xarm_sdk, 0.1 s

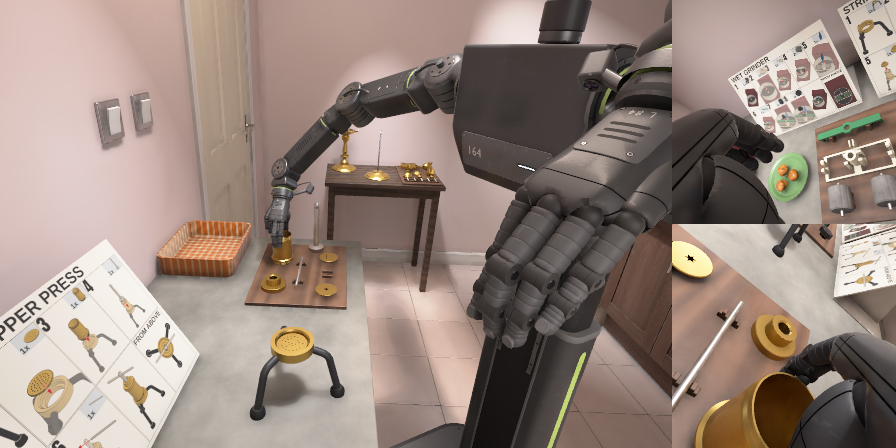R 348 -542 86, 0 0 -100, 57 82 0, 74, tips 12 -4 104, 20 83 105, 5 83 105, -8 33 55, -18 33 50. L 453 343 463, 0 0 -100, -100 0 0, 81, tips 13 10 103, 18 -89 104, 3 -90 105, -11 -90 102, -24 -88 86. Base. Camera 669 479 599, -40 -82 -40, -91 42 4
right.set_servo_cartesian([348.3, -541.5, 85.9, -179.8, 0.1, 145.2])
right.set_gripper_position(775)
right.move_thumb(12.4, -3.5, 104.4)
right.move_index(19.9, 82.5, 105.1)
right.move_middle(5.4, 82.6, 105.4)
right.move_ring(-8.0, 33.3, 55.0)
right.move_little(-18.2, 32.7, 49.9)
left.set_servo_cartesian([452.8, 342.9, 463.4, 179.9, 0.0, -90.0])
left.set_gripper_position(850)
left.move_thumb(12.6, 10.4, 103.3)
left.move_index(17.7, -89.1, 104.2)
left.move_middle(3.4, -89.6, 105.2)
left.move_ring(-10.5, -90.1, 102.1)
left.move_little(-23.7, -87.9, 85.7)
base.move(0.0, 0.0, 0.0)

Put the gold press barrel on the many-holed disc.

right.set_servo_cartesian([348.6, -541.3, 85.1, -179.8, 0.2, 145.2])
right.set_gripper_position(707)
right.move_thumb(12.4, 0.5, 104.4)
right.move_index(19.9, 77.6, 105.1)
right.move_middle(5.4, 78.6, 105.4)
right.move_ring(-8.0, 33.3, 55.1)
right.move_little(-18.0, 32.2, 50.0)
left.set_servo_cartesian([453.0, 342.9, 463.4, 179.9, -0.1, -90.0])
base.move(0.0, 0.1, 0.0)
